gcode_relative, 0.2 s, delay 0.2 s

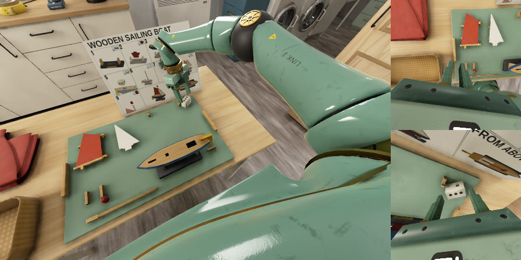R 602 -186 64, -21 -15 -97, 58 -81 0, 60. L 417 336 241, 24 -7 -97, -27 -96 0, 16. Base. Camera 167 -30 488, 48 -24 -84, -44 -90 0

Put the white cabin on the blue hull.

T1 G91 G1 X0.4 Y-0.2 Z-4.2
